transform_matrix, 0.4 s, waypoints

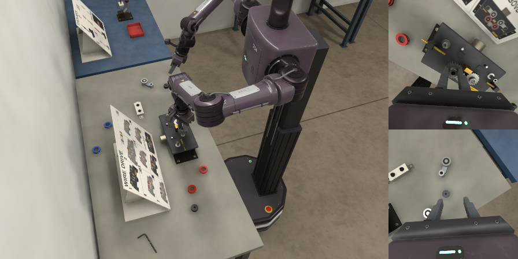R 408 -416 121, 41 -15 -90, -35 -94 0, 50. L 425 12 114, 0 0 -100, 61 -80 0, 21. Base. Camera 551 923 1224, -12 -62 -77, -98 20 0
right matrix: 0.845 -0.345 0.409 0.408 -0.309 -0.938 -0.154 -0.416 0.437 0.004 -0.899 0.121; gripper: 0.050
left matrix: 0.796 0.606 -0.001 0.425 0.606 -0.796 -0.004 0.012 -0.003 0.003 -1.000 0.114; gripper: 0.021
base: 0.000 0.000 0.000

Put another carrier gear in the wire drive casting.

right matrix: 0.843 -0.345 0.412 0.408 -0.309 -0.939 -0.153 -0.416 0.439 0.002 -0.898 0.121
left matrix: 0.801 0.599 0.006 0.425 0.599 -0.801 0.001 0.012 0.005 0.003 -1.000 0.110; gripper: 0.000
